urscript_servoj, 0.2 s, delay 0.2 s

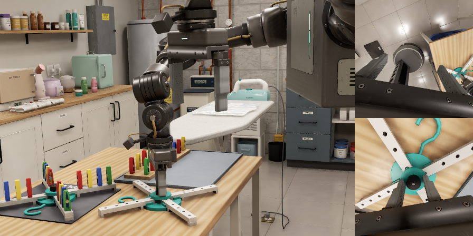R joints 79 19 -107 94 -70 -12 -27, 484 -143 45, 0 0 -100, 21 -98 0, 40. L joints 137 48 -120 136 -73 25 -149, 384 312 355, 0 0 -100, 60 -80 0, 110. Torso joints 839. Base. Camera 400 1124 469, 2 -98 -17, -100 -2 -3
servoj([1.3780, 0.3269, -1.8753, 1.6460, -1.2194, -0.2145, -0.4772]) # right
rq_move(163) # right
servoj([2.3842, 0.8348, -2.0987, 2.3717, -1.2688, 0.4409, -2.6092]) # left
rq_move(0) # left
set_torso([0.839])
set_base([0.000, 0.000, 0.0000])

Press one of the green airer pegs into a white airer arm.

servoj([1.4158, 0.3376, -1.8647, 1.6886, -1.2451, -0.1910, -0.4410]) # right
set_base([0.000, 0.000, -0.0001])
